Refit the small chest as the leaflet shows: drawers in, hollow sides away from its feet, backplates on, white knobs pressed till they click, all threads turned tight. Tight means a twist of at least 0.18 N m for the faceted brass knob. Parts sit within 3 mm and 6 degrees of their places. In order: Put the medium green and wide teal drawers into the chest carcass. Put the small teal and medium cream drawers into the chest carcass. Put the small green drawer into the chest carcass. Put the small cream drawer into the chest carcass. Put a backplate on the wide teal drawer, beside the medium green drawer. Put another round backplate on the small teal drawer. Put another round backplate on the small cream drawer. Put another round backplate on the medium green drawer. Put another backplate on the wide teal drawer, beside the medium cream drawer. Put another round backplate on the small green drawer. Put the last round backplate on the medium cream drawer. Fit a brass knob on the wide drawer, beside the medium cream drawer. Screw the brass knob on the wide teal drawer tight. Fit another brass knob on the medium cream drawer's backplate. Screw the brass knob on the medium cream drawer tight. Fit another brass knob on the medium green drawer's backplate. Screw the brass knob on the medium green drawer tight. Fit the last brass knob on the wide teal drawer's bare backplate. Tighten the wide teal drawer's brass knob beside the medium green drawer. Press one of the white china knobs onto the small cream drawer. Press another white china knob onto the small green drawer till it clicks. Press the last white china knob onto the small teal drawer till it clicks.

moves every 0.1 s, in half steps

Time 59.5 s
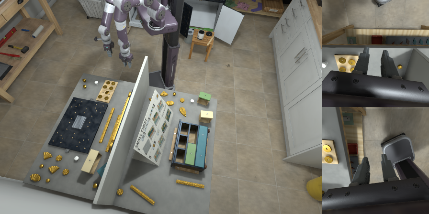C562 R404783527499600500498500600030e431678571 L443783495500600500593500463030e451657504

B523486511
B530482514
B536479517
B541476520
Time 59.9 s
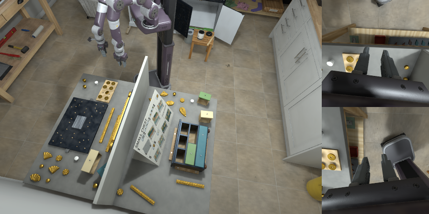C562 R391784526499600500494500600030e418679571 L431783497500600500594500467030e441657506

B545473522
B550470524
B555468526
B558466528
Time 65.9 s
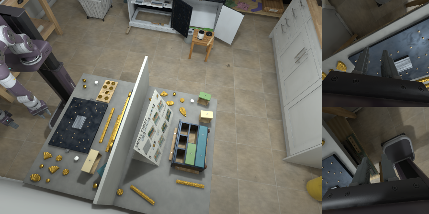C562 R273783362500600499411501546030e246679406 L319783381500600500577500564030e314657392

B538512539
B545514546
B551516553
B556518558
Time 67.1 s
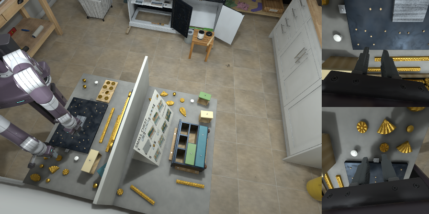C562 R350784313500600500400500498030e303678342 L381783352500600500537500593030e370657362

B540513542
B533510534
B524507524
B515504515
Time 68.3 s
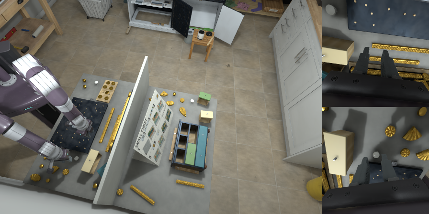C562 R369784308500600500401500486030e322679330 L396784351500600500526500597030e386657358

B507502507
B507502507
B508502508
B509503509
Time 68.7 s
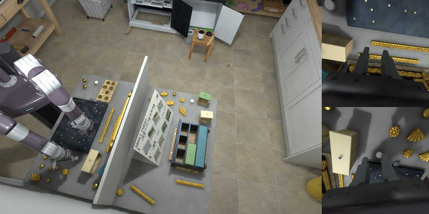C562 R373784308500600499401500484030e325679329 L399783351500600500524500597030e389657358

B509503510
B509503510
B510503510
B511503510
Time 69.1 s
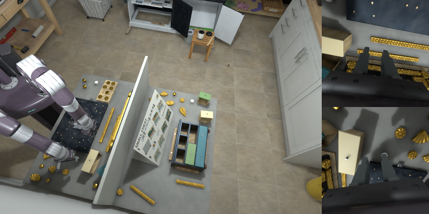C562 R379784307500600499402500481030e330679327 L403783351500600500521500598030e393657358

B511503511
B511503511
B510503511
B510503511
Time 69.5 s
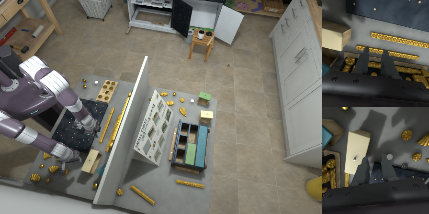C562 R384784306500600500402500478030e335679324 L408783351500600500518500598030e397657358

B511503511
B511503511
B510503510
B510502510
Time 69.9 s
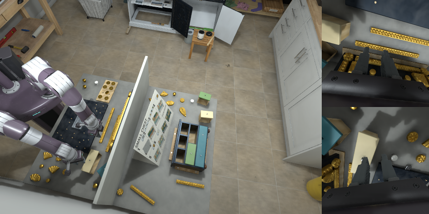C562 R390784306500600500403500475030e341679322 L412783351500600500515500599030e401657358

B510502510
B509503509
B508503508
B508502508
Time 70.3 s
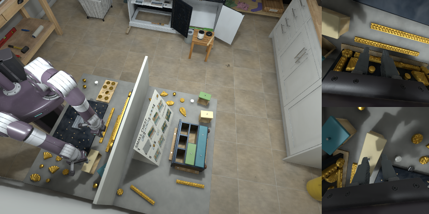C562 R394784306500600500404500473030e345679321 L415783351500600500513500599030e404657357

B507502508
B506502507
B505502506
B505501505
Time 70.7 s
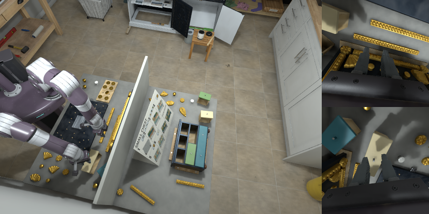C562 R398784306500600500404500471030e348679320 L418783352500600500510500599030e407657358

B504501504
B503501503
hold
B501500501
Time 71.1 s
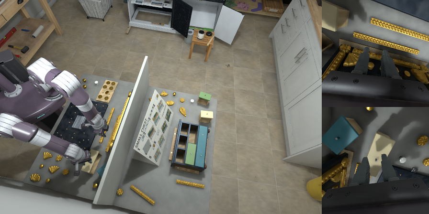C562 R400784306500600500405500470030e350679319 L419783352500600500510500600030e408657358

hold
hold
hold
hold
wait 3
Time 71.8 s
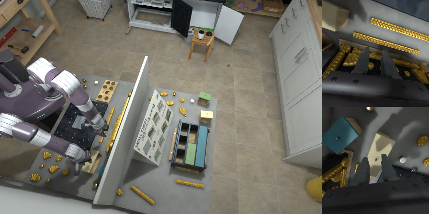C562 R400784306500600500405500470030e350679319 L419783352500600500510500600030e408657358

hold
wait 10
R479494496500516500500 L493498503500522500500
R457492489500534500500 L491496503500542500500
R431492482500544500500 L492496502500534500500
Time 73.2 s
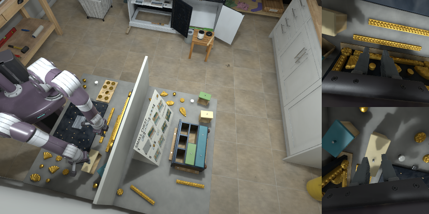C562 R396783305500600499402500481030e349675318 L418783352500600500524500597030e408657358

R415496476500550500500
R420500477500558500500
R435504482502560501500
R462504490502540501500
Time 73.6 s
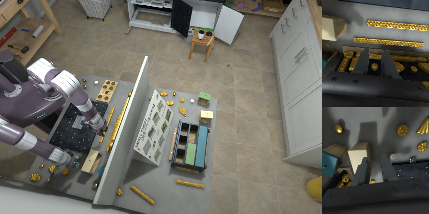C562 R381783300501600500402501521030e343668314 L418783352500600500530500596030e408657357

hold
hold
hold
B499500500
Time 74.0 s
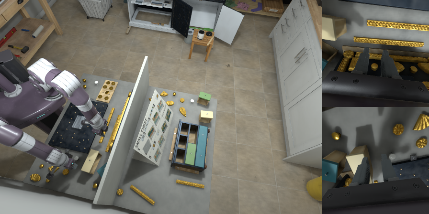C562 R379784300500600500404500527030e343668313 L418783352500600500529500596030e409657357

B491501499
B478502499
R494496506 B469502498
B472502499
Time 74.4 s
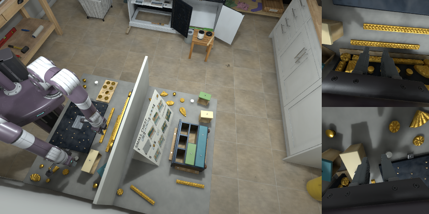C562 R376784305500600500404500527030e339667320 L415784358500600501530499595030e405657364

B485501499
L502500494
hold
hold
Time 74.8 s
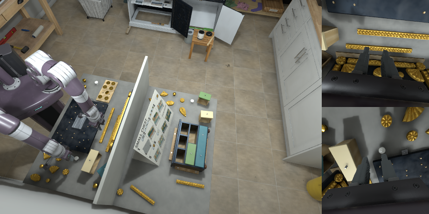C562 R373784310500600500404500527030e337668323 L412783362500600500530500595030e403657367

hold
hold
hold
hold
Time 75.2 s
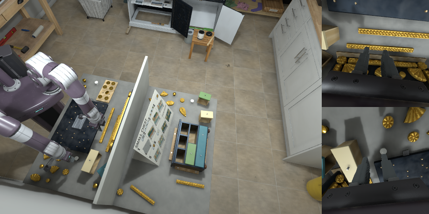C562 R373783310500600500404500527030e337667323 L412783362500600500530500595030e403657367

hold
hold
hold
L498482473500512500500
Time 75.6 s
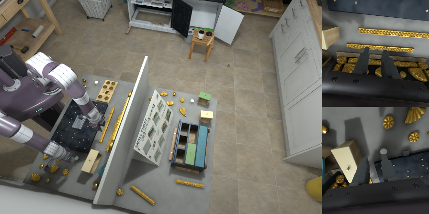C562 R373784309500600500404500528030e337668323 L413783361500600500530500595030e403657367

L499468442500522500500
L501470413498528499500
L502482397500528500500
L504490389500522500500
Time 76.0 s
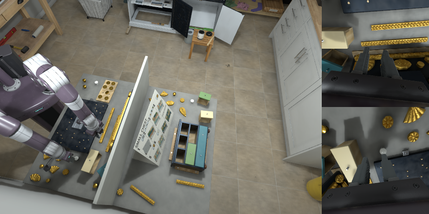C562 R373784309500600500404500527030e337668323 L413778345500600501547499589030e397654358

L506492386500516500500
L507494388497510501500
L507496388497508501500
L512498389498508499500
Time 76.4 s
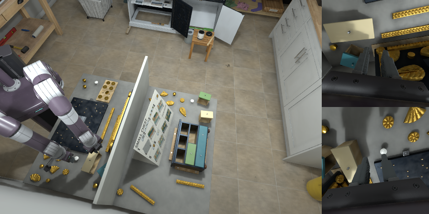C562 R373784309500600500404500527030e337668323 L415777324500600501554499584030e392660348

L519504391498512499500
L532518397497524501500
L540530412497532501500
L532542442498526499500
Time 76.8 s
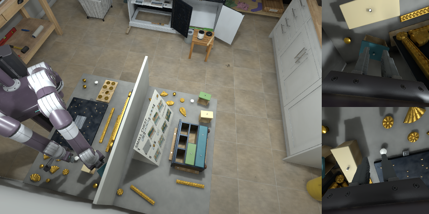C562 R373784309500600500404500527030e337668323 L422781300500600501567500574030e393674339

L518546471498516499500
L507530493
L500510500
L498500503498500499500
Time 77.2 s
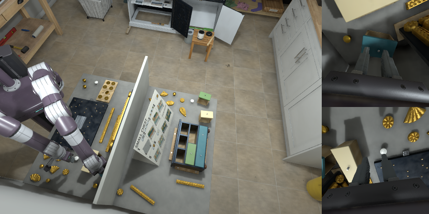C562 R373784309500600500404500527030e337668323 L425787297500600501572500569030e394682337

hold
hold
hold
L497498501
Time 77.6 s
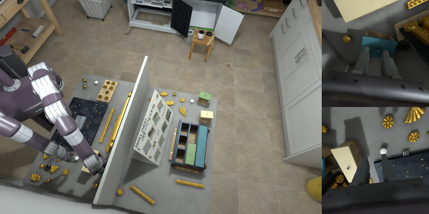C562 R373784309500600500404500527030e337668323 L425787297500600500572500569030e394682337

L501504503498500499492
L507516507
L508526510498500499500
L504530505
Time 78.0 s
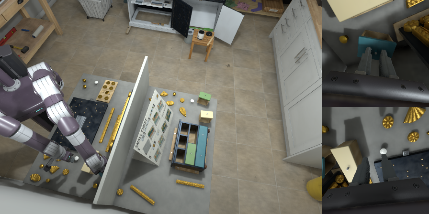C562 R373784309500600500404500527030e337668323 L426791298500600499572500569022e395685338

L499524502
hold
hold
hold
hold
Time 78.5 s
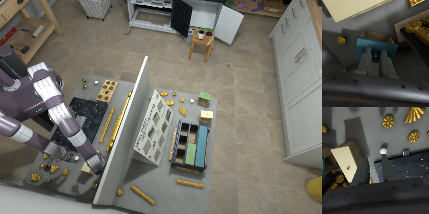C562 R373784309500600500404500527030e337668323 L427794298501600499572500569022e395687338

hold
L499498502
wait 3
L496496502498500499478
hold
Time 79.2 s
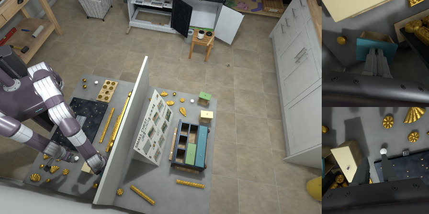C562 R373784309500600500404500527030e337668323 L427794298501600499572500569005e396687338

hold
hold
hold
L496480500
L494456498
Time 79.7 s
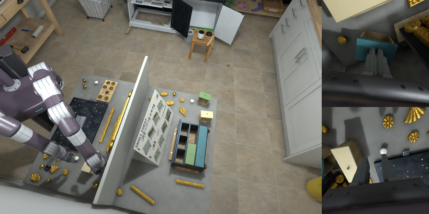C562 R373784309500600500404500527030e337668323 L426791298501600498572501569005e395686338

L489428495500498500500
L482408495502494501500
L475396498502488501500
L472394503502484501500
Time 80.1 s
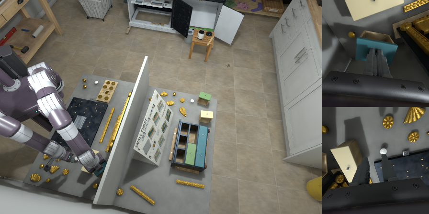C562 R373784309500600500404500527030e337668323 L423773297501600498568500574005e392671340

L471398519502476501500
L471402534502464501500
L470416554502452501500
L472432574502440501500
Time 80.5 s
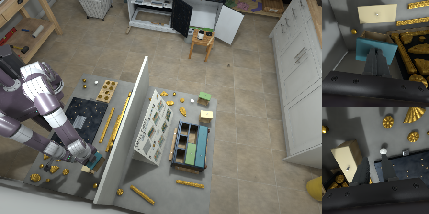C562 R373784309500600500404500527030e337668323 L418756303501600499549501587005e386653347

L477452592502432501500
L482468600502430501500
L483480605502428501500
L484490606502428501500
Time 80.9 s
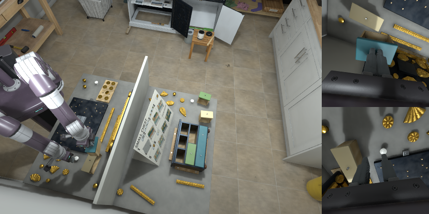C562 R373784309500600500404500527030e337668323 L414749326501600499495501600005e383640359

L486498607503428499500
L486502607503428499500
L487508606502430501500
L490514605502430501500
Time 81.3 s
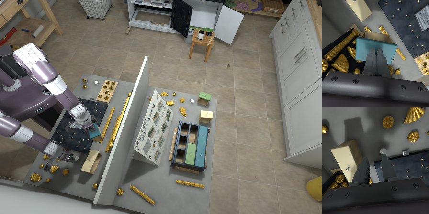C562 R373784309500600500404500527030e337668323 L412750347501600500447501585005e383634370

L494522596503436499500
Re499502502 L496526581503444499500e527504522
L497522553503464499500
L498510522501484498500
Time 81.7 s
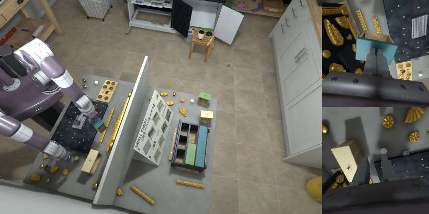C562 R373784309500600500404500527030e337668323 L411755362501600501422500563005e387634376

hold
hold
R520486491500522500500
R547476482500546500500
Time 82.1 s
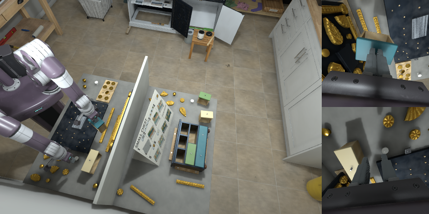C562 R376782308500600500407500537030e337668323 L411755362501600501422500563005e387634376

R574484488500568500500 L499498502
R585500504501582498500
R584510520501588498500
R574514528501588498500
